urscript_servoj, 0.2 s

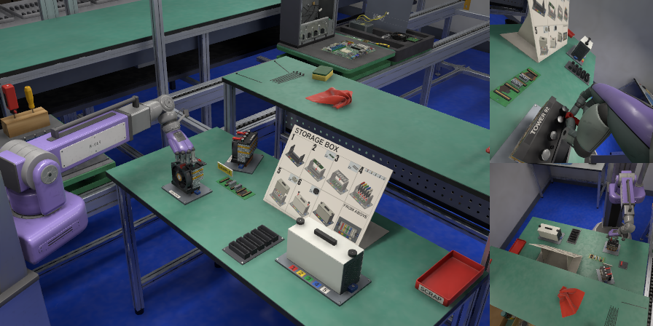R joints 3 87 76 -35 -96 106, 588 -134 128, 2 1 -100, -33 -94 -1, 0, tips 18 37 104, 19 57 104, 7 32 75, -8 26 71, -16 31 60. Torso joints 662. Base. Camera -744 -1216 1165, 73 45 -52, 53 -85 0
servoj([0.0470, 1.5147, 0.076, -0.6112, -1.6763, 1.8497])
rq_move(255)
set_thumb([0.018, 0.037, 0.104])
set_index([0.019, 0.057, 0.104])
set_middle([0.007, 0.032, 0.075])
set_ring([-0.008, 0.026, 0.071])
set_little([-0.016, 0.031, 0.060])
set_torso([0.662])
set_base([0.000, 0.000, 0.0000])

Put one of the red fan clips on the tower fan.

servoj([0.0496, 1.5053, 0.077, -0.6081, -1.6609, 1.8572])
set_thumb([0.018, 0.040, 0.101])
set_index([0.020, 0.052, 0.101])
set_middle([0.007, 0.032, 0.076])
